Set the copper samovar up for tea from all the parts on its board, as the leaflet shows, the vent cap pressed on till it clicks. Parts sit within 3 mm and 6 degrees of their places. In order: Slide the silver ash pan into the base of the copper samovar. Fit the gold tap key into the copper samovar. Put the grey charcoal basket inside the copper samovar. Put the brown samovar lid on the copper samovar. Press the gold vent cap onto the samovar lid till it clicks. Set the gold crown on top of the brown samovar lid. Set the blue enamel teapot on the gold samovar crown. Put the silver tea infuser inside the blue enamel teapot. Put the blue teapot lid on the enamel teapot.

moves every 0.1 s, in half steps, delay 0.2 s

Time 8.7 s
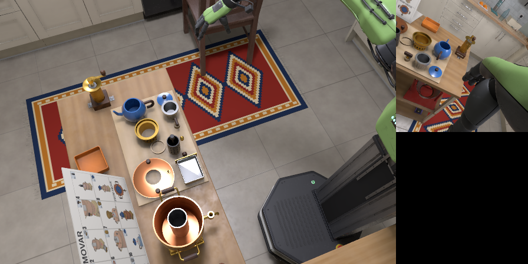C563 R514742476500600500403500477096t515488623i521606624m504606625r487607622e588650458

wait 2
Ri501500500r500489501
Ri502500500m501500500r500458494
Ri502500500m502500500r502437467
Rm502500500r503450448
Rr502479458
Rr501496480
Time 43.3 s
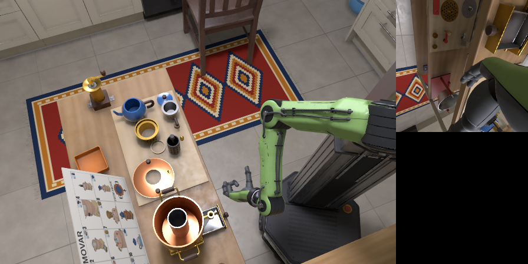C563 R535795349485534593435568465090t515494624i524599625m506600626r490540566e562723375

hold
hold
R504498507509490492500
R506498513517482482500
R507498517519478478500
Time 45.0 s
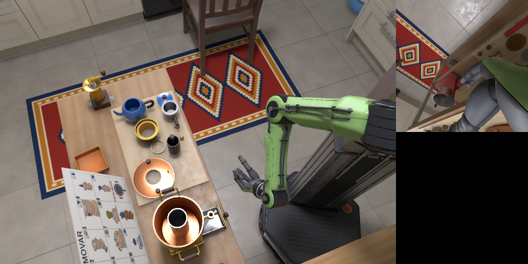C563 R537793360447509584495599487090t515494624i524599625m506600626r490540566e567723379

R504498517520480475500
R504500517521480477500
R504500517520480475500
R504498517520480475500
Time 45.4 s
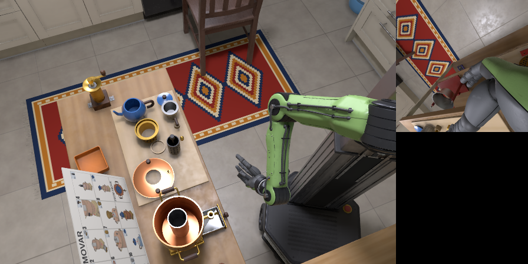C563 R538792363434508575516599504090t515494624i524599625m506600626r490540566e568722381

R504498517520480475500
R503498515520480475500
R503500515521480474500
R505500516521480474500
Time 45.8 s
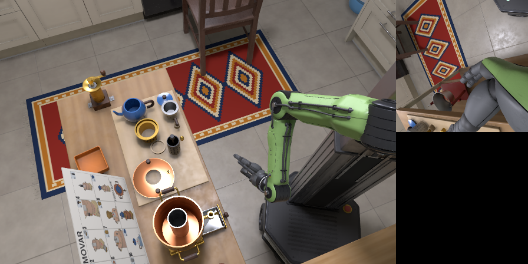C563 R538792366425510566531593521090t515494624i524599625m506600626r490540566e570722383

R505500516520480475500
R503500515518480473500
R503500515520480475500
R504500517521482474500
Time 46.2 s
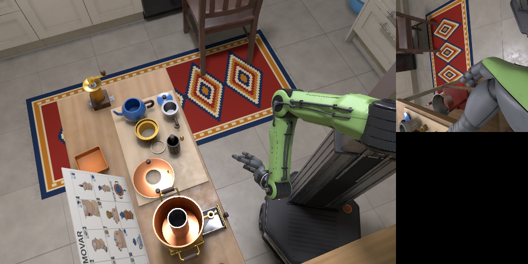C563 R539792369419515557542582538090t515494624i524599625m506600626r490540566e571721384

R505500516520482472500
R504500514518482473500
R504500514518482473500
R504502517520482472500
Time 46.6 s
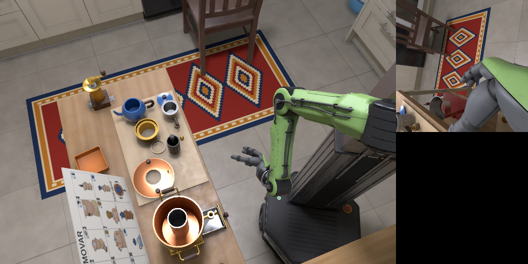C563 R539793372415525547551565557090t515494624i524599625m506600626r490540566e573721386

R504502517520482472500
R503502515520482472500
R504500514517482472500
R504500514518484473500
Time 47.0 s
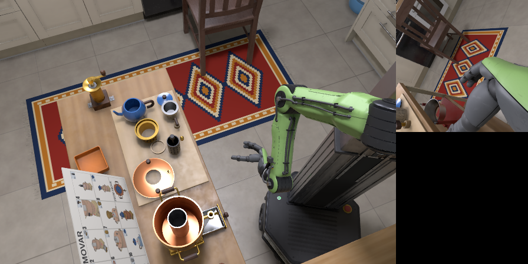C563 R540794375416536540553545572090t515494624i524599625m506600626r490540566e574720387

R504500514517486475500
R504502509511488481500
R503500508508492487500
R502500503506496494500
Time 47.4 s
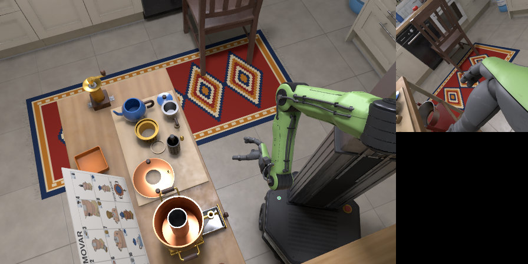C563 R541794377419546536551527582090t515494624i524599625m506600626r490540566e574719388

hold
R500500500500500500500
hold
B500500501
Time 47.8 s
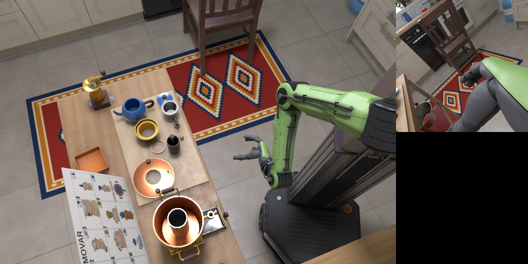C563 R541795379421551534549518585090t515494624i524599625m506600626r490540566e575719389

B500500509
B500500523
R501500497 B500500540
R500500496 B500500553
B500500564
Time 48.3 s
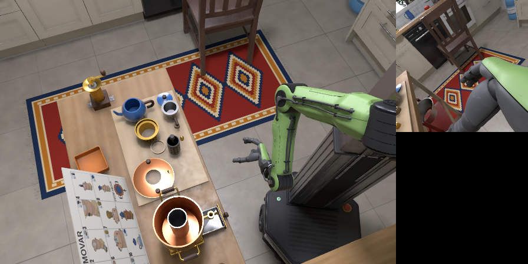C563 R540795374419551531545518587090t515494624i524599625m506600626r490540566e573719387

B500500571
B500500573
B500500571
B500500565
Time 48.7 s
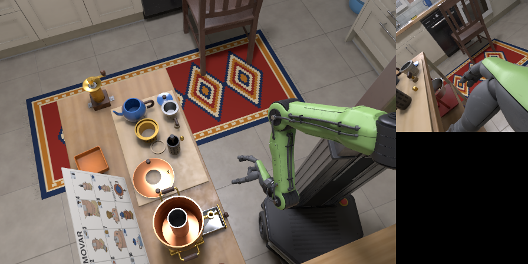C563 R536795353415551515528518594090t515494624i524599625m506600626r490540566e567719373

B500500555
B500500542
B500500527
hold
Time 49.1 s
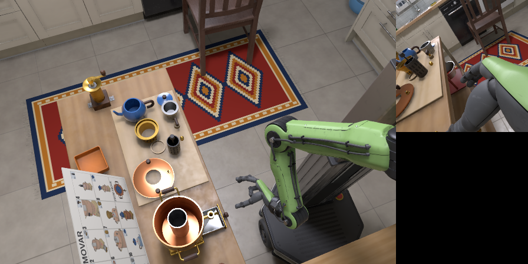C563 R536795332414551500511518598090t515494624i524599625m506600626r490540566e563719356

R500500502
hold
hold
hold
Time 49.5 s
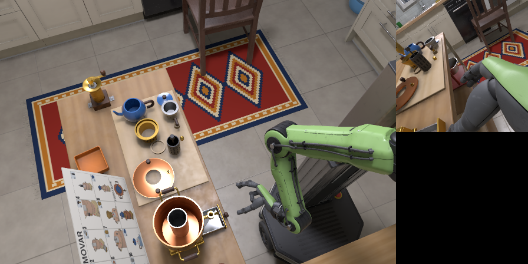C563 R537795328414551497508518598090t515494624i524599625m506600626r490540566e562719352

R500500500
R498502502504498497500
R495506507510496497500
R491512509515496494500
R487520510519494491500
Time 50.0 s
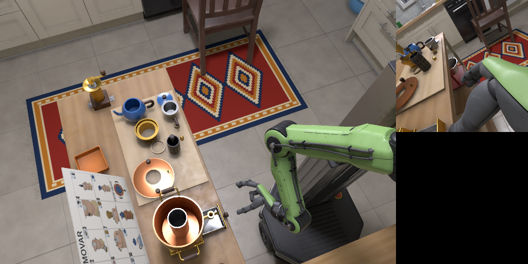C563 R536795329414551497507517598090t515494624i524599625m506600626r490540566e562719352

R483532510519494489500
R479542511517496490500
R482542505511500492500
R490534499
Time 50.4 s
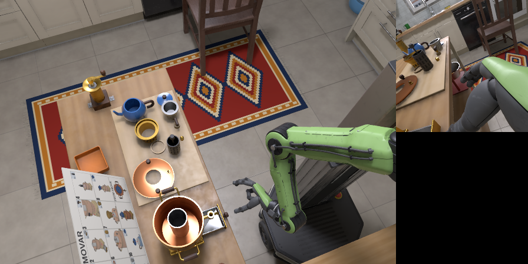C563 R534798331417555500505506600090t515494624i524599625m506600626r490540566e564721351

R498520498500502498500
hold
hold
R500500500
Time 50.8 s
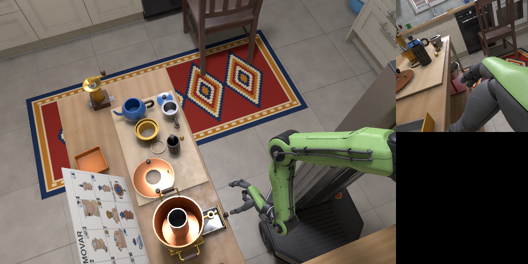C563 R531807331419559504504500600090t515494624i524599625m506600626r490540566e566725347

E498500
E483503
E454507
E419512
E387516
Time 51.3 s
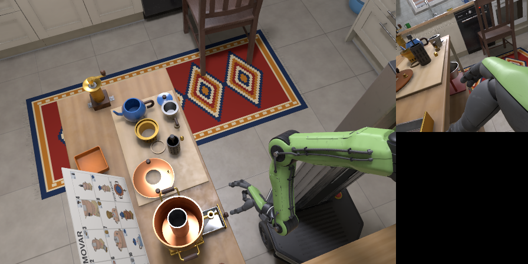C563 R531807332419559504505500600090t515494624i524599625m506600626r490540566e566725347

E368519
E364520
E376519
E404515
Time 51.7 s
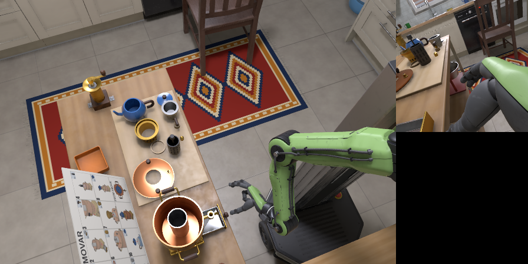C563 R531807332419559504505500600090t515494624i524599625m506600626r490540566e566725347

E441509
hold
hold
hold
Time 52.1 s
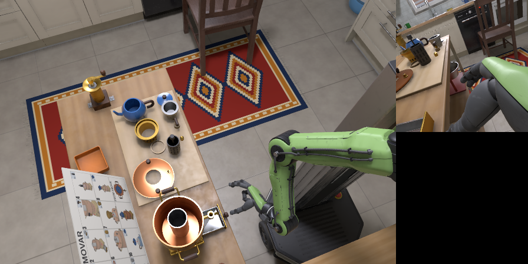C563 R531807332419559504505500600090t515494624i524599625m506600626r490540566e566725347

hold
hold
hold
R496504495
R489506491501500503500
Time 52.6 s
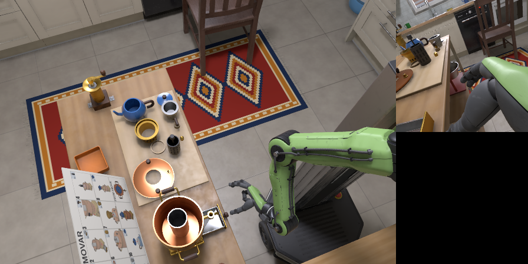C563 R531807332419559504505500600090t515494624i524599625m506600626r490540566e566725347

R479504488
R470502487501496503500
R466498487499494502500t501500500
R467494490500494500500
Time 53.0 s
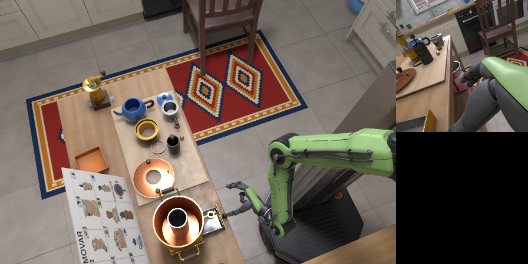C563 R528808330418558503504500600090t514494624i524599625m506600626r490540566e566726345

R480496495500496500500
R492498498500498500500t501499500
hold
hold
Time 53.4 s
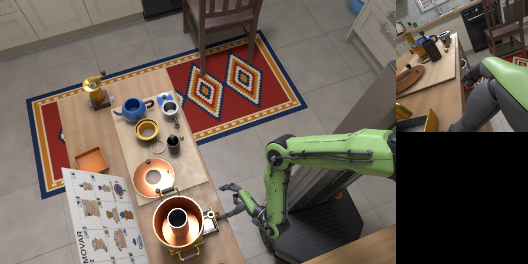C563 R523807328418557500500500600090t515495624i524599625m506600626r490540566e563725344

R489498498500496500500
R475496495500494500500
R464496491500492500500
R459496488500492500500
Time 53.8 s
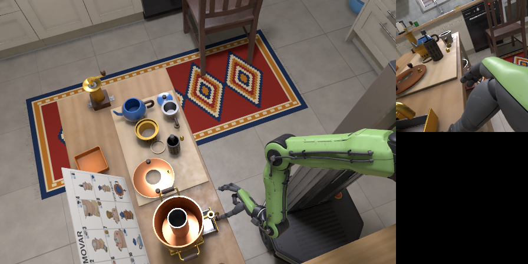C563 R521806328418557499498500600090t515494624i524599625m506600626r490540566e563724344

R458498485500492500500t501500500
R458498485499494502500
R464498486501496503500
R469500489502496501500
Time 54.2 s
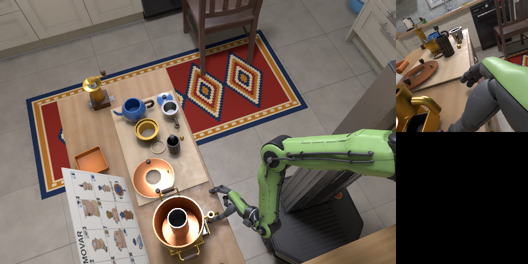C563 R512806325418557494493500600090t515494624i524599625m506600626r490540566e559722342

R479500492500496500500t499500500
R486500496t499500500
R494500499
Rt501500500
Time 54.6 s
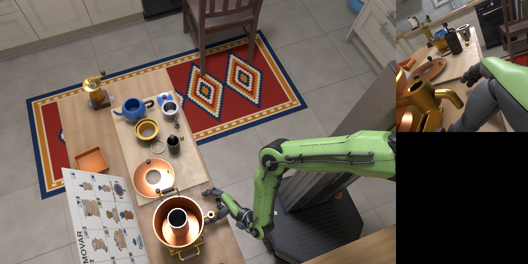C563 R507806323418556492490500599091t515494624i524599625m506600626r490540566e558722339

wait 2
R509498501
R520496502500502500500
R530496504500504500500
R536494502500504500500
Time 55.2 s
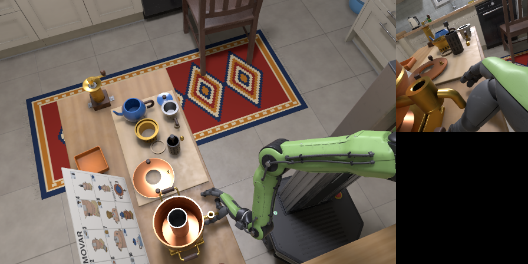C563 R506806322418556492490500599091t515494624i524599625m506600626r490540566e557722339

R536494502500504500500
R529496503
R515498502500502500500
hold
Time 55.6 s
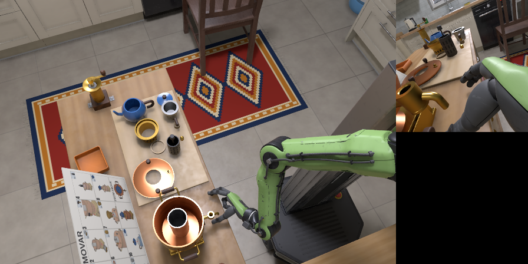C563 R513805323418557494493500600091t515494624i524599625m506600626r490540566e559722341

hold
R487500502500498500500
R474500506500496500500
R467504504
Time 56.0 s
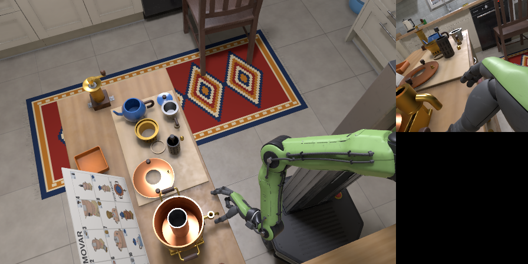C563 R515805323418557495493500600091t515494624i524599625m506600626r490540566e559722341

R472510500500498500500
R478508494
R485504494
R489502496
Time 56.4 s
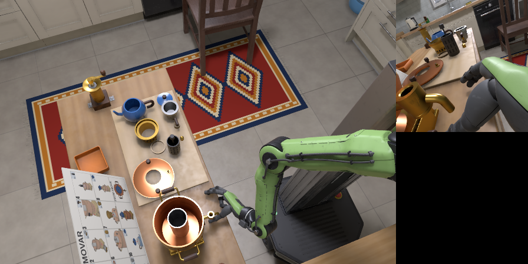C563 R509806324418556493491500600091t515494624i524599625m506600626r490540566e558722340

R490500497500498500500
R490498497
R494498499
R497500498
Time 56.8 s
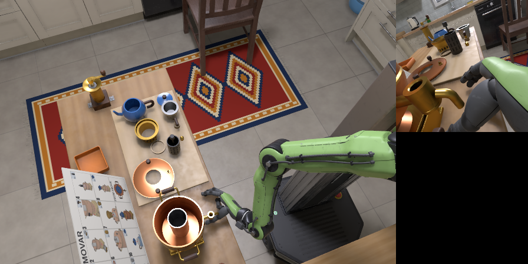C563 R506806323418556492490500600091t515494624i524599625m506600626r490540566e558722339

R498500499
hold
Rt500501500
R502500501
R511500502
R521498500500502500500
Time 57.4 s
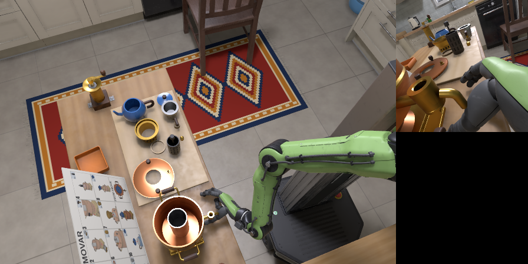C563 R505806322418556492490500599091t515494624i524599625m506600626r490540566e557722338

R531498502500504500500
R537496503500504500500
R535496504500504500500t500499500
R529496503
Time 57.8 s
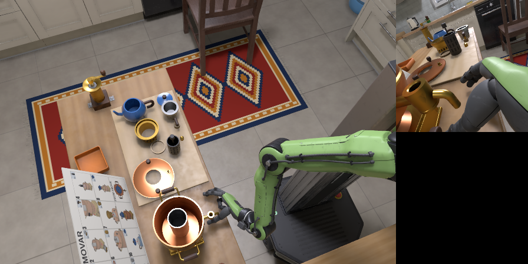C563 R509805322418556493491500600090t515495624i524599625m506600626r490540566e558722339

R516498500500502500500
R506500501
hold
hold
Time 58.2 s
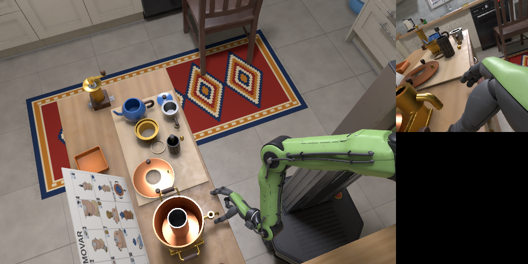C563 R515805323418557495493500600091t515494624i524599625m506600626r490540566e559722341

hold
Ri499501500m500494499
Rt500498500i496503500m498472493
Rt500496499i493505499m499451472
Rt500495499i493504499m500455457
Rm503475462
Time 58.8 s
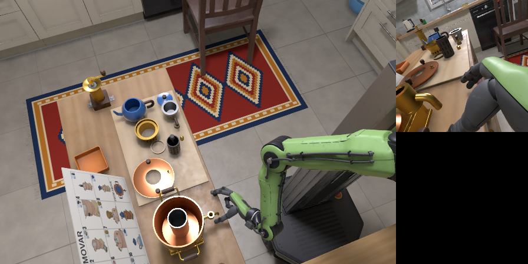C563 R515805323418557495494500600087t515493624i522601625m506589624r490540566e559722341

Ri498501499
Rm500498493
Rm500500495
R501500498t500503501i500496500
